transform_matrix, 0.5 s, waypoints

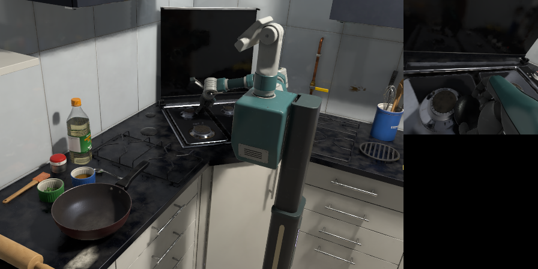R 533 -563 946, 36 4 -93, 14 -99 1, 36, tips 16 12 116, 16 80 115, 6 45 63, -10 43 56, -22 41 51. Base. Camera -250 1185 1751, 36 -82 -45, -90 -42 6
matrix: 0.922 0.135 0.362 0.533 0.129 -0.991 0.041 -0.563 0.364 0.009 -0.931 0.946; gripper: 0.036; thumb: 0.016 0.012 0.116; index: 0.016 0.080 0.115; middle: 0.006 0.045 0.063; ring: -0.010 0.043 0.056; little: -0.022 0.041 0.051
base: 0.000 0.000 0.000

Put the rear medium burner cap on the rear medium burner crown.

matrix: 0.947 0.134 0.291 0.538 0.124 -0.991 0.051 -0.565 0.296 -0.012 -0.955 0.947; gripper: 0.020; thumb: 0.017 0.028 0.113; index: 0.017 0.068 0.113; ring: -0.011 0.043 0.057; little: -0.022 0.041 0.052
